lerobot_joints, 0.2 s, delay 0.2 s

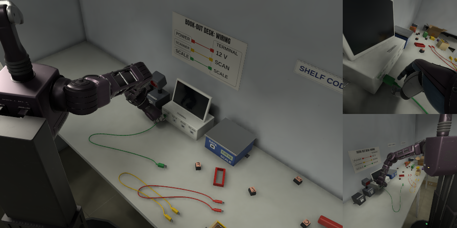R joints 75 24 -138 63 -107 71 11, 501 -320 45, 35 -23 -91, -57 -82 -1, 12, tips 13 22 104, 13 57 105, 5 36 62, -9 34 55, -18 33 50. Torso joints 849. Base. Camera -633 -558 1139, 73 12 -68, 17 -99 1
{"j1.pos": 74.6, "j2.pos": 23.7, "j3.pos": -138.3, "j4.pos": 63.1, "j5.pos": -107.0, "j6.pos": 71.1, "j7.pos": 11.5, "grip.pos": 15, "thumb_x.pos": 12.6, "thumb_y.pos": 22.0, "thumb_z.pos": 104.5, "index_x.pos": 12.8, "index_y.pos": 56.9, "index_z.pos": 105.2, "middle_x.pos": 5.1, "middle_y.pos": 36.5, "middle_z.pos": 62.3, "ring_x.pos": -8.6, "ring_y.pos": 34.3, "ring_z.pos": 54.7, "little_x.pos": -18.1, "little_y.pos": 32.7, "little_z.pos": 49.8, "t1.pos": 849.0, "forward.pos": 0.0, "left.pos": 0.0, "turn_left.pos": 0.0}

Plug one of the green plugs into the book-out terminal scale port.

{"j1.pos": 74.2, "j2.pos": 23.4, "j3.pos": -138.2, "j4.pos": 62.3, "j5.pos": -106.9, "j6.pos": 71.0, "j7.pos": 11.1, "grip.pos": 2, "thumb_x.pos": 12.7, "thumb_y.pos": 29.7, "thumb_z.pos": 104.5, "index_x.pos": 12.8, "index_y.pos": 50.0, "index_z.pos": 105.3, "middle_x.pos": 5.0, "middle_y.pos": 37.1, "middle_z.pos": 62.7, "ring_x.pos": -8.7, "ring_y.pos": 33.5, "ring_z.pos": 55.4, "little_x.pos": -17.5, "little_y.pos": 32.8, "little_z.pos": 49.2, "t1.pos": 849.0, "forward.pos": 0.0, "left.pos": 0.0, "turn_left.pos": 0.0}
